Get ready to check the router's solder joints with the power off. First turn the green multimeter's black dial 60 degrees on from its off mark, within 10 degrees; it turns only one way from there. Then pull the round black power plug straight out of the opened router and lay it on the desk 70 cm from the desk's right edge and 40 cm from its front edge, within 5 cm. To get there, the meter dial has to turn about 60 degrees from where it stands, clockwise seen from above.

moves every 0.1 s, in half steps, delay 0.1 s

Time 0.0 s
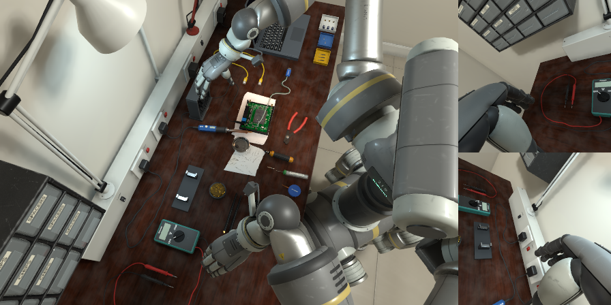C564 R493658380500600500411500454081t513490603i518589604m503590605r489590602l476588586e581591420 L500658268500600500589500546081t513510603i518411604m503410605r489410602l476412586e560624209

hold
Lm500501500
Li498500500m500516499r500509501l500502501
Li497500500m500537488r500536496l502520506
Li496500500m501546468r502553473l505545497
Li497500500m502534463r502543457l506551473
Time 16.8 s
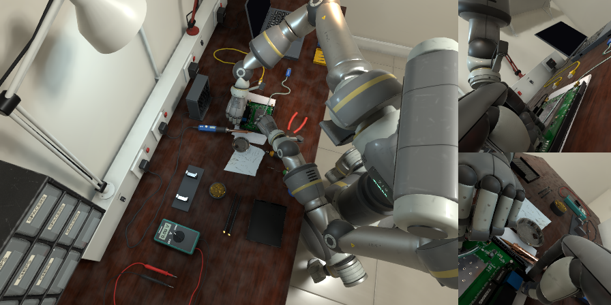C564 R511727396500600500474500403000t512531605i513550606m505537562r492534555l482533550e571633433 L534728395474581552537559428000t518463568i514459605m505463563r492466555l481467550e583706283

Ri501493498m500500497
Rt501506498i501493498r500500497l501500498
Ri501494498m500500497l501500498
Rt501504499i501495499r500500498
R500502500i501496499m500500498r500501498 Li501503499
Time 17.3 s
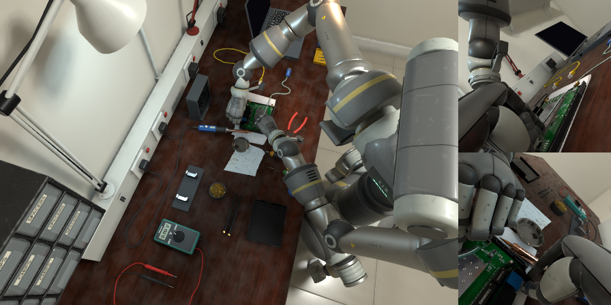C564 R511727396500600500474500403000t513531604i513549606m505537558r492534552l483533547e571633433 L534728395474581552537559428000t518463568i514459605m505463563r492466555l481467550e583706282

Rt500503499l500501499
Rr500501500
Rt500503499i500497499m500500501
Rl500500501 Li500504498
Rr500500501
R498502502m500500501
Rt501502500 Li501505498
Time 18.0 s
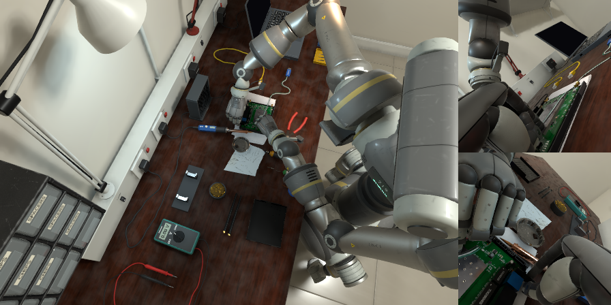C564 R511727396500600500474500403000t512531604i513549606m506537559r492535552l482534547e571633433 L534728395473581552537559428000t518463568i514458605m505463563r492466555l481467550e583706282

hold
R500502500
R500504500r500500501l500500501 Li501506498
hold
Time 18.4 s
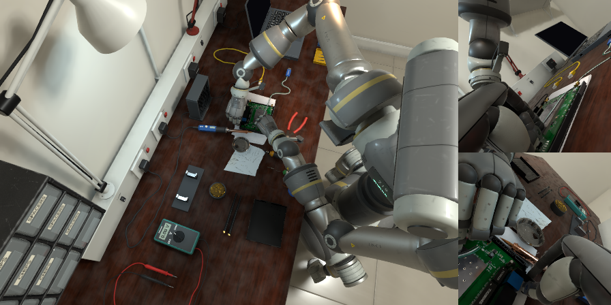C564 R511728396500600500474500403000t513530605i513549606m506537559r492535552l482534547e571633433 L534728395473581553537559428000t518463568i514458605m505463563r492466555l481467550e583706282

Ri500497499 Li501506498
R498500502 Li501506498
Li501508497
Li501507498
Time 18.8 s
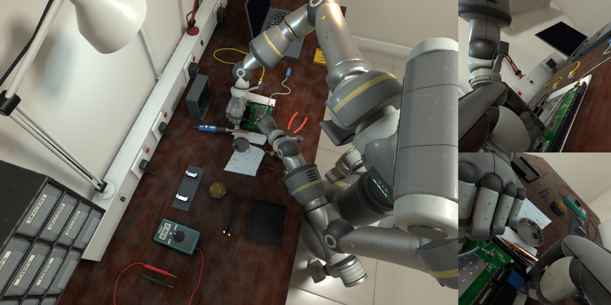C564 R511728396500600500474500403000t513531605i513549606m506537559r492535553l482534548e571633433 L534728395473581553537559428000t518463568i514459605m505463563r492466555l481467550e583706282

hold
hold
hold
Li501505498
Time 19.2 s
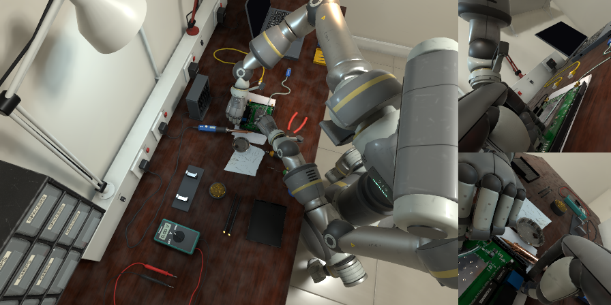C564 R511728396500600500474500403000t513531605i513549606m506537559r492535553l482534548e571633433 L534728395473581552537559428000t518463568i515461604m505463563r492466555l481467550e583706283

hold
Li501505498
Li501505498
hold
Li501505498
hold
hold
R498500500
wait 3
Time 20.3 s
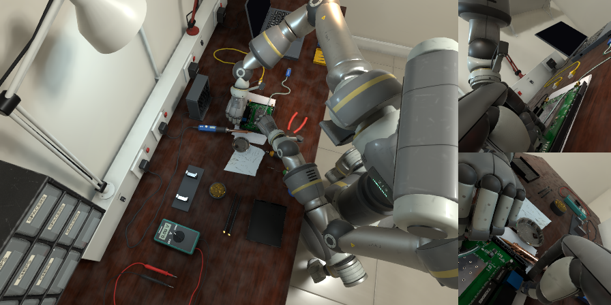C564 R510727396500600500474500403000t513531605i513549606m506537559r492535553l482534548e571633433 L534728395473581552537559428000t518463568i515461604m505463563r492466555l481467550e583706283

hold
Rt500508497i501492497
Rt501517494i503484494m500500499r500500499l500500499 Li500504498
Rt502524489i504477489m500500497r499500498l500500498
R494502503i504476488
R493502503t502523489i504476488m500500497r500500498l501501498
R491502504m500500498r500500498l501501498
